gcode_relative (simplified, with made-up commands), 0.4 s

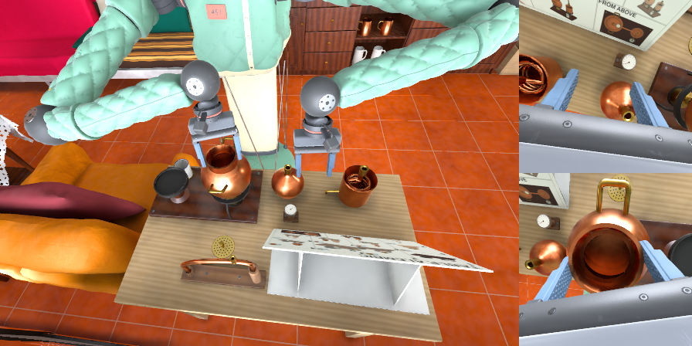R 596 -12 242, 32 7 -94, 23 -97 0, 89. L 620 241 203, 31 0 -95, 0 -100 0, 72. Camera 1022 149 762, -58 -8 -81, -3 100 -8

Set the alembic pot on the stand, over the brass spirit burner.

T1 G91 G1 X0.1 Y0.2 Z-7.3 A0.0 B0.0 C0.0 S80.0
T2 G91 G1 X0.4 Y0.0 Z-0.3
